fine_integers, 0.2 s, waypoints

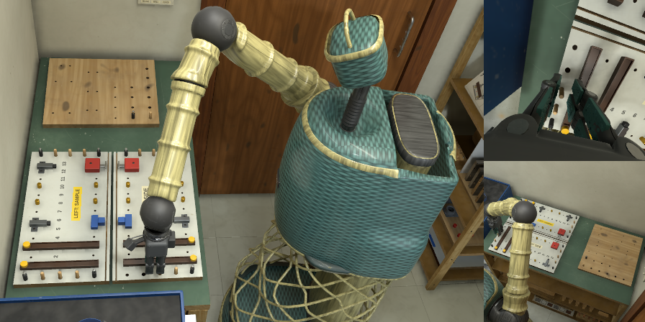R 538 286 68, 0 0 -100, 15 -99 0, 23. Base. Camera 479 1203 1472, -9 -69 -72, -99 -1 14
53754,28569,6778,31308,2335,29,2251,0,0,0

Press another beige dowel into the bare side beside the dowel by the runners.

53681,28614,7562,31296,2337,11,2251,3,1,-2
